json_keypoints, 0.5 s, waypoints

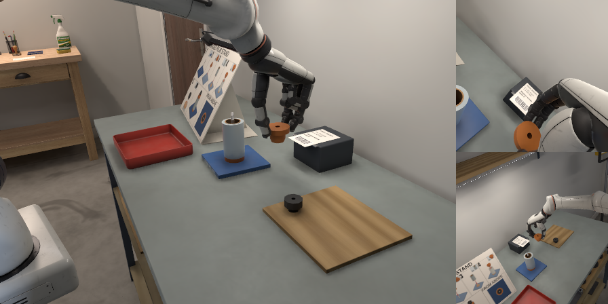R 669 -189 973, 0 0 -100, 100 -3 0, 47, tips 21 30 177, 34 99 178, 9 99 178, -14 60 80, -31 59 73. Base. Camera 88 -764 1271, 55 73 -41, 78 -62 -6
{"arm": {"points": [669.3, -188.9, 1092.7, 635.8, -188.3, 972.7, 703.1, -190.4, 972.8], "thumb": [21.4, 30.4, 176.6], "index": [33.9, 99.1, 177.8], "middle": [9.2, 99.2, 177.9], "ring": [-14.0, 59.6, 80.4], "little": [-31.1, 59.5, 72.7]}, "base": [0.0, 0.0, 0.000]}

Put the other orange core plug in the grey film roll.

{"arm": {"points": [672.0, -73.4, 1135.7, 645.5, -75.6, 1015.7, 698.1, -70.5, 1015.7], "thumb": [22.5, 36.5, 175.6], "index": [33.3, 97.5, 177.3], "middle": [9.2, 96.3, 177.0], "ring": [-14.5, 60.9, 80.7], "little": [-30.2, 58.6, 73.5]}}
